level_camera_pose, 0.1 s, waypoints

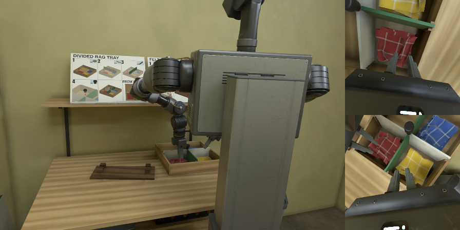R 220 470 1282, -43 88 22, 46 0 89, 16. L 69 523 1251, 9 99 8, 29 5 -96, 26. Base. Camera 614, 1 22 98, 100 -4 0
R555617571457588522546500589016 L517631563509599508529505404026 B500500500

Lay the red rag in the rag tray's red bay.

R555618570457588521545500589016 L516639565507600500529498404026
